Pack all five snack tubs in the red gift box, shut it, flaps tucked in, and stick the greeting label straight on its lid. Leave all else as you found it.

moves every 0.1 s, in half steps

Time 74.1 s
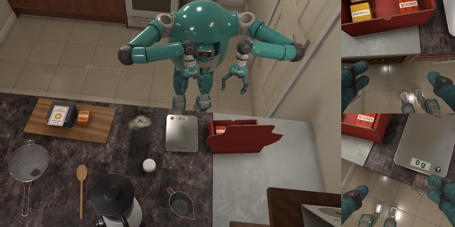C558 R542790470514590460406500466084t500449645i512550647m488550647e460751491 L597790475493591458401500517084t500551645i512450646m488450647e673755510

hold
hold
B500499498
B501495494
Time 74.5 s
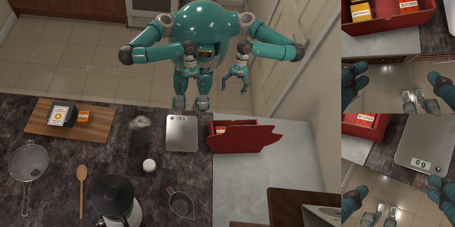C558 R542790470514591460406500466084t500449645i512550647m488550647e460751491 L597790475493591458402500517084t500551645i512450646m488450647e673755510

B503491488
B505487483
B506483477
B507479472
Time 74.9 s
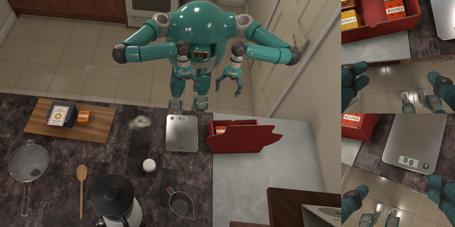C558 R532790469512591460404500471084t500449645i512550647m488550647e451751494 L587790471490591459403500522084t500551645i512450646m488450647e664755502

B508476466
B508472462
B509470459
B510468456
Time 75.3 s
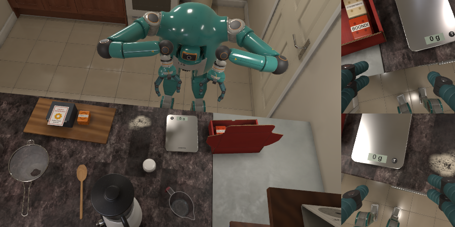C558 R508790468507591459402500482084t500449645i512550647m488550647e431751502 L563790464486591460406500533084t500551645i512450646m488450647e643755486

B511466453
B511464451
B511463449
B511462448
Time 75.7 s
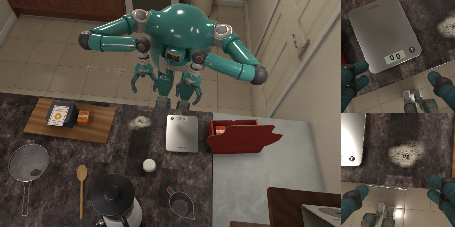C558 R477791471501591458400500497084t500449645i512550647m488550647e406751517 L530790459480591463412500547084t500551645i512450646m488450647e613755468

B511462448
B511462449
B511464451
B511465452
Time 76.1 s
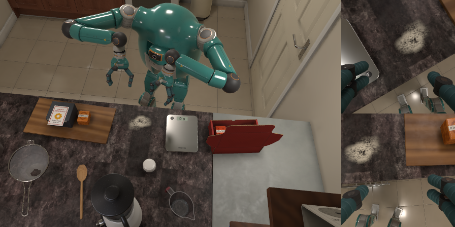C558 R445791480494591458401500513084t500449645i512550647m488550647e382751536 L496790459474591466420500560084t500551645i512450646m488450647e579755455

B510467455
B509470459
B508473463
B508476467
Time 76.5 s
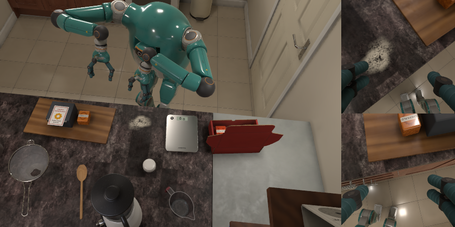C558 R420791490489591459403500525084t500449645i512550647m488550647e365751554 L468790463470591470429500570084t500551645i512450646m488450647e551755449

B507479471
B506483476
B504487482
B503491488
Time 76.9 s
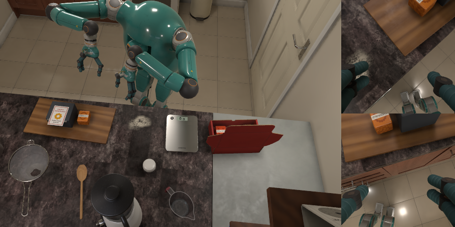C558 R406791498486591460405500533084t500449645i512550647m488550647e356751566 L452790467468591472434500575084t500551645i512450646m488450647e533755447

B501495494
hold
hold
hold
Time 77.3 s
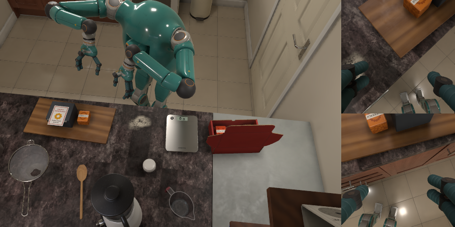C558 R405790499486591460406500534084t500449645i512550647m488550647e355751567 L450790468468591473435500576084t500551645i512450646m488450647e531755447

hold
hold
L478506488500510498500t500501500i500499500m500499500
L454512476501520494500
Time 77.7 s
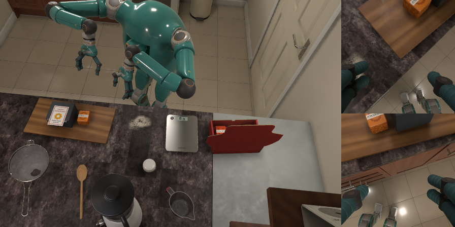C558 R405790499486591460406500534084t500449645i512550647m488550647e355751567 L448791467467591474437500578084t500551645i512450646m488450647e530756447

L434516467504528493500
L421518462504534491500i500499500
L417520459502536490500
L419520459502536492500
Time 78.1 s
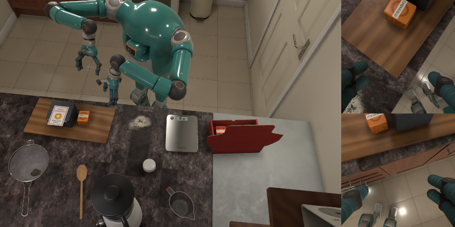C558 R405791499485591461406500534084t500449645i512550647m488550647e355751567 L432795459469594484458501591085t500552645i512449646m488450647e519760447

L419520459502536492500
L417520459502534492500
L417520459502534492500
L419520459502536492500
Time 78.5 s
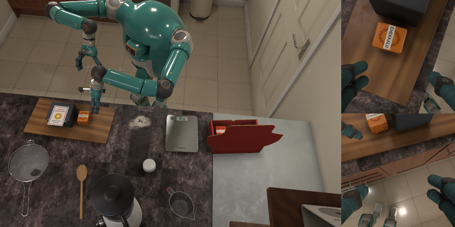C558 R405790499485591461406500534084t500449645i512550647m488550647e355751567 L414799450472596494483501599085t500552645i512449646m488450647e502762450

L430516466502532492500
L445512474501524494500
L469506484500512498500
hold
